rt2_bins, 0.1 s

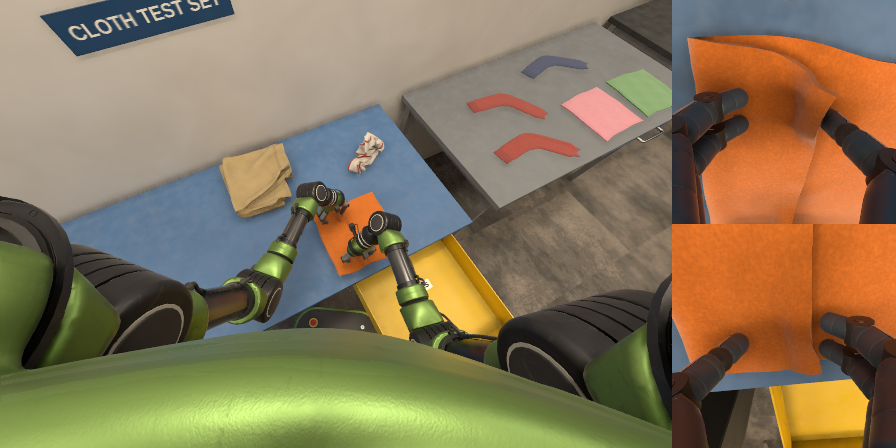R 370 -50 835, 0 0 -100, 50 -87 0, 54, tips 0 -36 146, 12 35 146, -12 35 147. L 528 54 836, 1 0 -100, 53 -85 1, 54, tips 0 36 146, 12 -35 147, -12 -35 147. Base. Head 5 66. Camera 92 5 1740, 40 4 -91, 9 -100 0

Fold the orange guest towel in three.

0 131 123 128 128 128 128 146 128 128 128 128 128 128 128 128 128 132 123 129 128 128 128 146 128 128 128 128 128 128 128 128 128 128 128 128 128 128
